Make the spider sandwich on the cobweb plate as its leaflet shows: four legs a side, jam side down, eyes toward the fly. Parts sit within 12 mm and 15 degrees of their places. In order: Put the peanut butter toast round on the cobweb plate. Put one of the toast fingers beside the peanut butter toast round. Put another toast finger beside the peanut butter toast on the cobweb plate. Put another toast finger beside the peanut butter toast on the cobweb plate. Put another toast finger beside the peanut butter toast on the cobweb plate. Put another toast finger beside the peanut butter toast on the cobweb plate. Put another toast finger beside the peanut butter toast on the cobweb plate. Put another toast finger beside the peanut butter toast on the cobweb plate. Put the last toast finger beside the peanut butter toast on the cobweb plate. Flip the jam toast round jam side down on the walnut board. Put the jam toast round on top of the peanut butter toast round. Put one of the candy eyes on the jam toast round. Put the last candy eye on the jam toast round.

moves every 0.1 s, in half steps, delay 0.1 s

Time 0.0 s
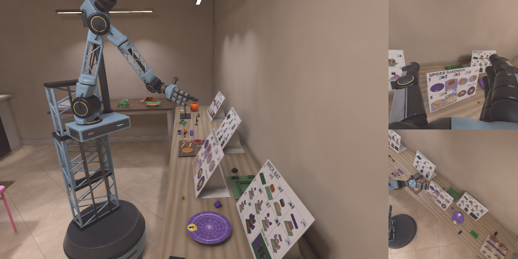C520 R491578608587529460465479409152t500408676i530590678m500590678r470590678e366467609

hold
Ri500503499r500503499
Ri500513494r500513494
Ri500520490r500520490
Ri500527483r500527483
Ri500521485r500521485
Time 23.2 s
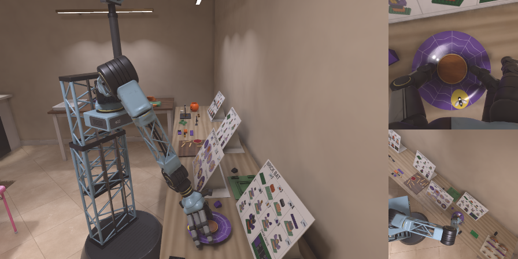C520 R511687459550586490480500402082t500445676i530611667m500550678r470611667e429522466

R500456500t500499500i500502498m500501500r500502498
R500446500t500503500i500508495r500508495
R500450500i500510493r500510493
R500462500501500501500t500503500i500508493r500508493
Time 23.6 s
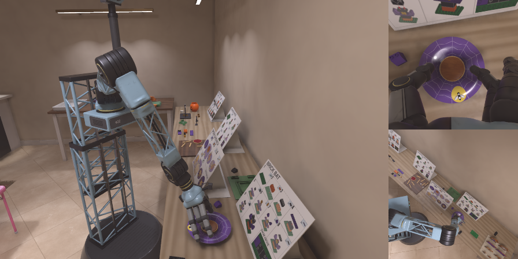C520 R511679459550586490480500402083t500444676i530617663m500550678r470617663e428516468

R500478500i500504496r500504496
Ri500505496r500505496
R500498500500500500500i500505496r500505496
Ri500505496r500505496
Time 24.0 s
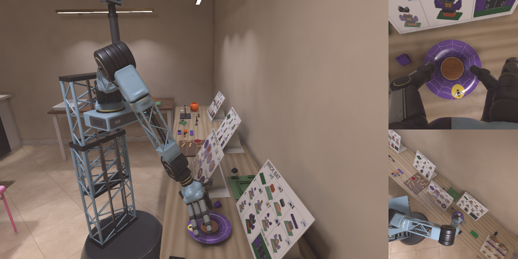C520 R511675459549586490480500402081t500446676i530620661m500551678r470620661e427510470

Ri500504497r500504497
hold
Rt500495502m500506502
Rt500482504m500519503
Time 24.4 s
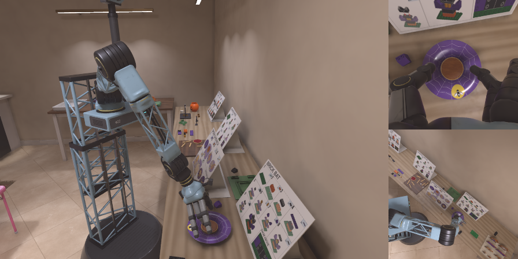C520 R511675459549586490480500402081t500446676i530624658m500551678r470624658e427511470

Rt500473503m500529502
Rt500471499m500527499
Rm500521497
Rt500489497
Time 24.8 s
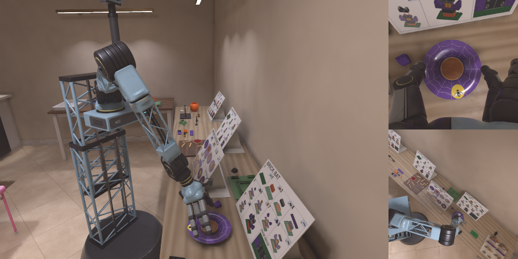C520 R511675459549586490480500402141t500418679i530625657m500582680r470625657e427511470

Rt500491497
Rt500494498
Rt500499499m500499500
R499496501t500505500m500495500
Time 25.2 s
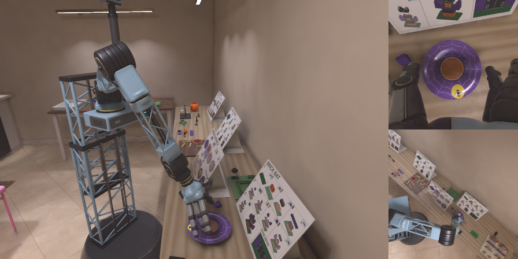C520 R511675459549586490480500402152t500408676i530625657m500590678r470625657e427511470

R499488501t500508500m500492500
R500474506500498500500t500510499m500491499
R500462514499496499500t500510499m500491499
R500446525500492497500t500508500m500490500
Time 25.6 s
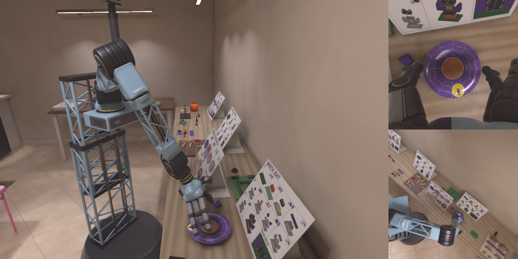C520 R510671460550586490481500402137t500419676i530625657m500579678r470625657e426509470

R499432535499488496500t500507500m500490500
R500418545499484496500t500506500m500489500
R502412558499480496500t500507500m500489500
R501408568500478494500t500507500m500489500
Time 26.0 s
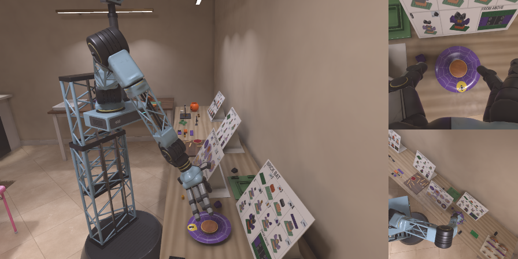C520 R510657468553585493489499401116t500427676i530625657m500566678r470625657e421498474

R501408574500476494500t500507500m500489500
R499410578500474494500t500508500m500489500
R501414582501472496500t500509500m500489500
R499418586503472494500t500509500m500489495
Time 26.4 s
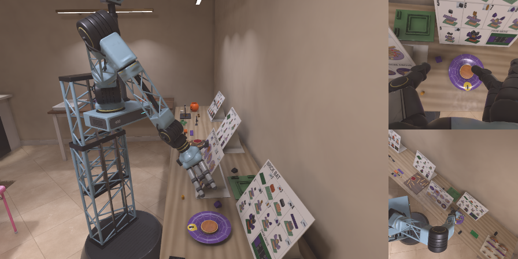C520 R510639483556583501506498400094t500435676i530625657m500553678r470625657e413485479

R499422589503474494500t500509500m500489490
R499426592503474497500t500509500m500489486
R501430596503472497500t500509500m500490487
R501434599503472497500t500509497m500491492
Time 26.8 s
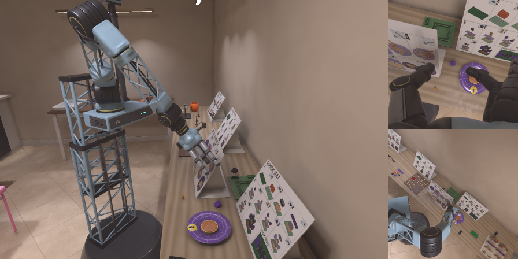C520 R510624501556582512523498403068t500445676i530625657m500537666r470625657e404475484

R498438599503474497500t500510492m500491496
R500440603504474499500t500511487m500490499
R498444608503474500500t500510485m500495500
R494450609503476500500t500510489m500495500
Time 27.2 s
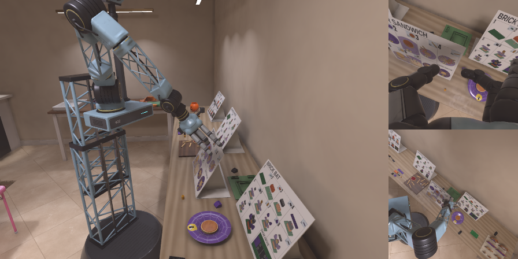C520 R510611522554581522540498408043t500459666i530625657m500526660r470625657e399468490

R495456610503476500500t500509494m500495500
R494462615503476500500t500507498
R495468613503478500500t500506500
R490474616503480500500t500505501
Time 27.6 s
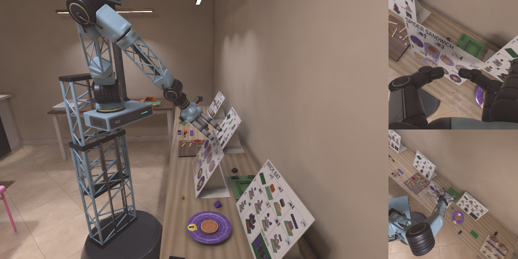C520 R508602544550581531554498416028t500469657i530625657m500521660r470625657e399462496

R490480616503480500500t500506501
R486488618503480500500
R487496616501480501500t500500499
R483502618501482501500t500502499i500498502m500495498r500498502
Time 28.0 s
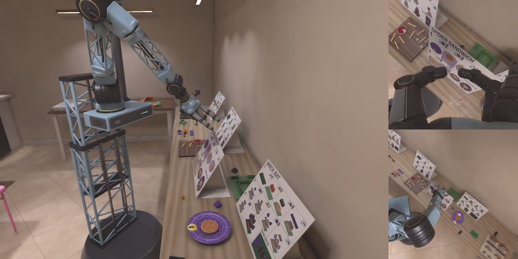C520 R505599567545581538565499424022t500475658i530625657m500520660r470625657e405458504

R484508616500484500500t500501500i500501500m500501500r500501500
R481514610500484500500t500501500i500501500m500499500r500501500
R481520605501486499500t500502500m500502501
R481524596501488499500
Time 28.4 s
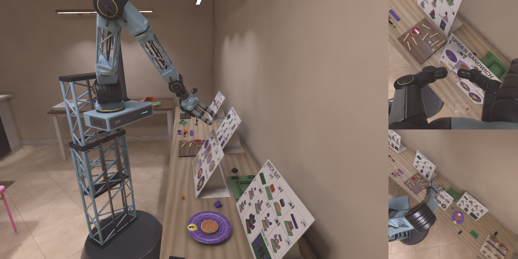C520 R502601590540581542573499432020t500476658i530624657m500519660r470624657e416455514

R481528591500488500500
R480530589499488499500e570508552
R480534589499488499500e574516547
R478538588499488499500e578524543
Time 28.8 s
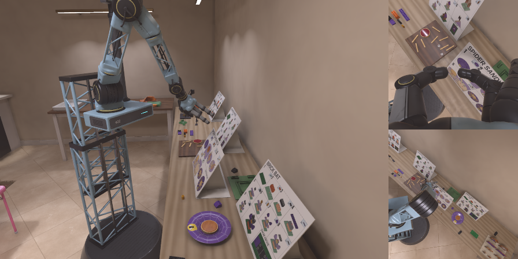C520 R498607609538581545578498438019t500477658i530625657m500520660r470625657e430455524

R478544591499488499500e587536540
R477550595499488499500e597550539
R474556595499488499500e604564534
R474560592497490497500e605570541
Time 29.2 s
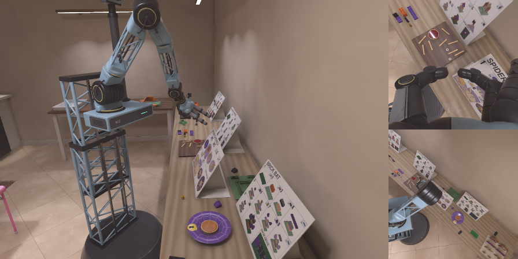C520 R493618630534581548584497446019t500477658i530625657m500520660r470625657e453466534

R473564591497490497500e602574556
R474566592499490496500e600576570
R474570592499488496500e595580580
R474574589499490496500
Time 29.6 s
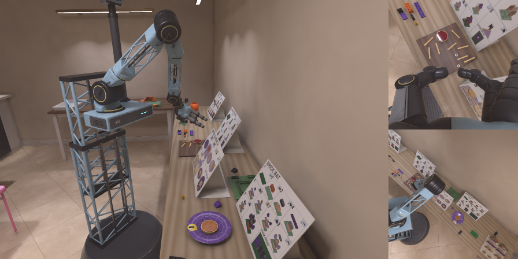C520 R488630646533581549587495451019t500477658i530625657m500520660r470625657e468477543

R473578585497490497500
R474582584497490497500
R474584581497490497500
R475588577499492496500
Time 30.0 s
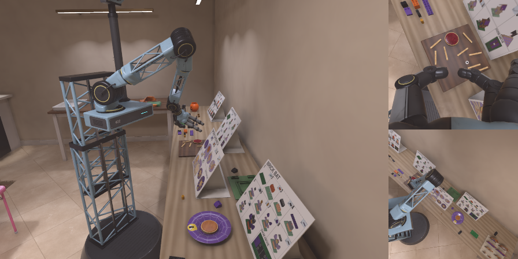C520 R482648665530581550591492459019t500477658i530625657m500520660r470625657e488500566

R477590572499494496500
R478592568497494497500
R479588561497494497500
R482580552499494496500
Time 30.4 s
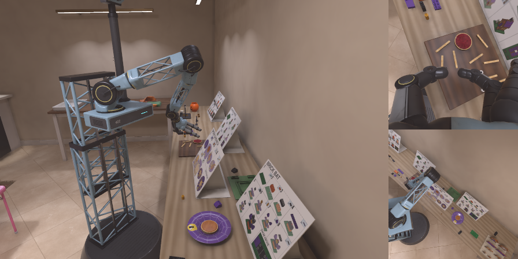C520 R478664678529581550592490463019t500477658i530625657m500520660r470625657e495516579

R485568541500496497500
R490554530499496499500
R493538518
R496522510
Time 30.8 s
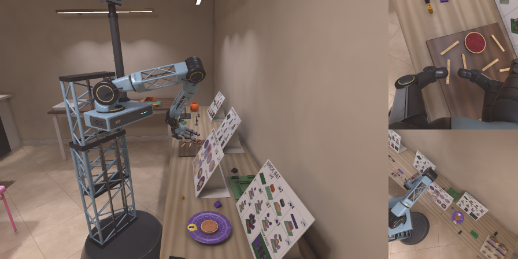C520 R475678686529581550593488466019t500477658i530625657m500520660r470625657e499533592

R497512503
R500504500
hold
hold
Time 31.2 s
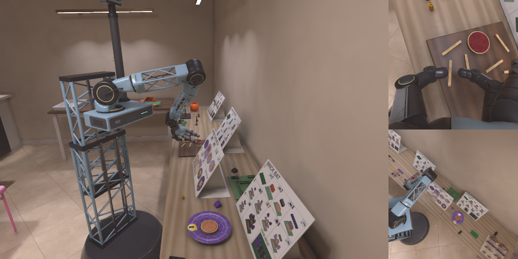C520 R475680687529581550593488466019t500477658i530625657m500520660r470625657e499535593

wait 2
R500504500
R500512500
R500524500
R501532501
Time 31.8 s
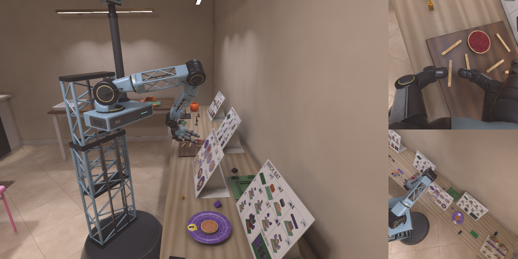C520 R475682687529581550593488466019t500477658i530625657m500520660r470625657e499537593

R501536501
R501536501
R497530500
R500520500
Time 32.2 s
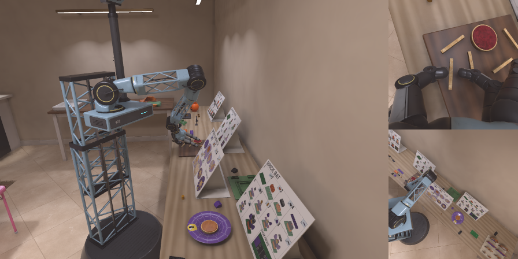C520 R475689687529581550593488466019t500477658i530625657m500520660r470625657e500544593

R499512499
R500508500
hold
Rt500500501
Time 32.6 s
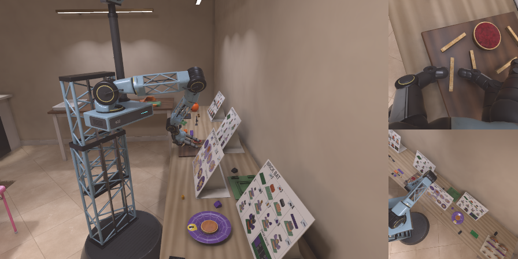C520 R475691687529581550593488466018t500478657i530625657m500520660r470625657e500546593

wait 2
R501502499t500502501m500497500
R501500499t500504501m500495500
Rm500495500
Rt500504501m500495500
Rt500503501m500495500
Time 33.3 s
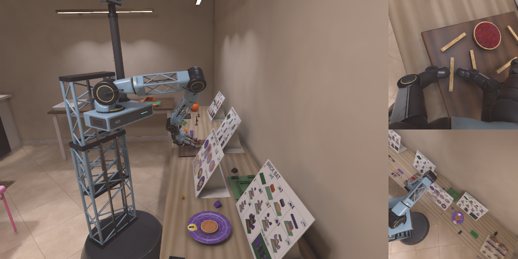C520 R475691687529581550593488466010t500482657i530625657m500515660r470625657e500546593

Rt500503500m500495500
Rt500504500m500495500
Rt500504500m500495500
Rt500500499i500499501m500498498r500499501
Rt500501498i500494505m500495496r500494505
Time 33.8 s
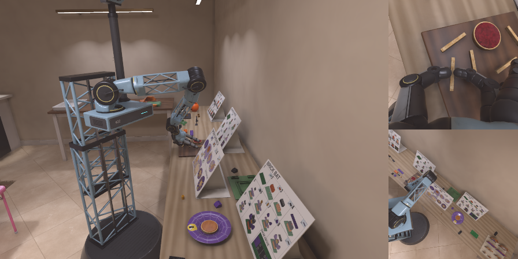C520 R475691687529581550593488466002t500485658i530625657m500510661r470625657e500546593

R500498500i500493506r500493506
R499494499t500502499i500492506m500496498r500492506
R499484499i500492506m500497499r500492506
R500476500i500492505r500492505
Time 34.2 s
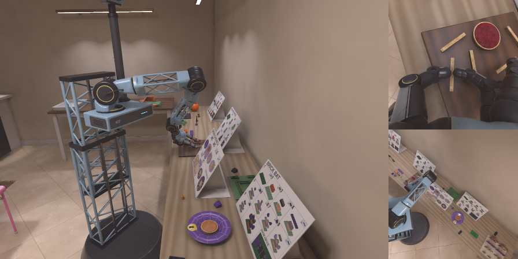C520 R475690687529581550593488466002t500484657i530618662m500509659r470618662e500545593

R500464500i500494504r500494504
R499460501
R500464500
R500476500
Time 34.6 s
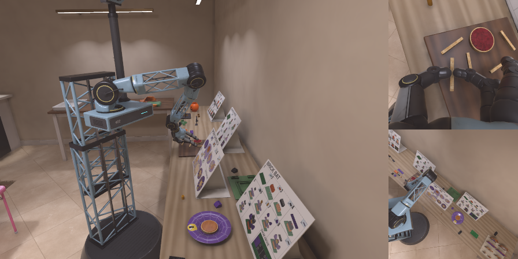C520 R475684687529581550593488466002t500484658i530610668m500509660r470610668e499539593

R501488499
R500496500
hold
hold
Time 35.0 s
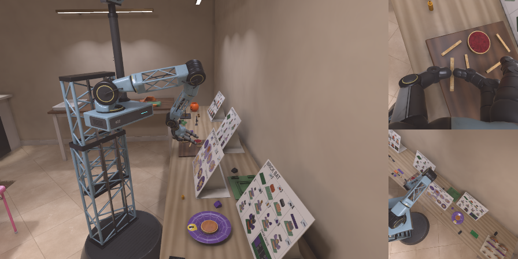C520 R475681687529581550593488466002t500484658i530610668m500509660r470610668e499535593

R500494497
R503486494
R504472487501502501500e498478476
R507458479501504501500e495460470
R512442467500508503500e491440460
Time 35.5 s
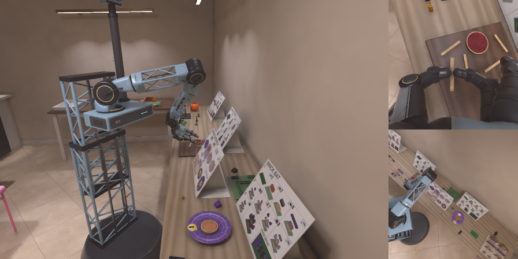C520 R476678686529581550593488466002t500484658i530610668m500509660r470610668e499533591

R515428459499510501500
R519418449500512503500
R522410440500512503500
R525406435499514504500
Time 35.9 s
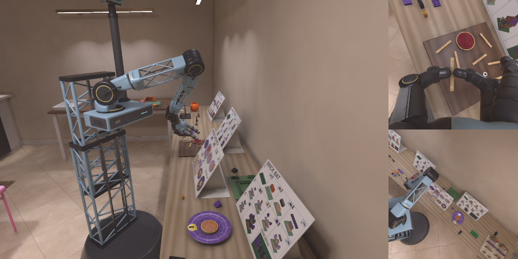C520 R479665678531582548591489460002t500484658i530610668m500509660r470610668e496519582

R525408432499516504500
R526410430499518504500
R529414425499518504500
R530416423499518504500
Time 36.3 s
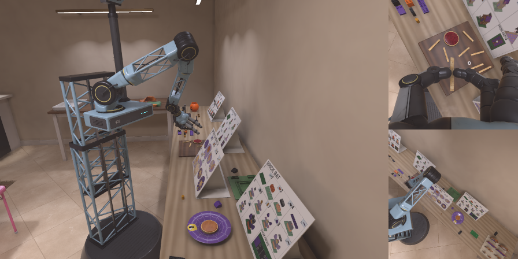C520 R484646665534583545586492450002t500484658i530610668m500509660r470610668e487497570

R530420421499518504500
R530424418500520506500
R529426413500522506500
R530430409500522506500
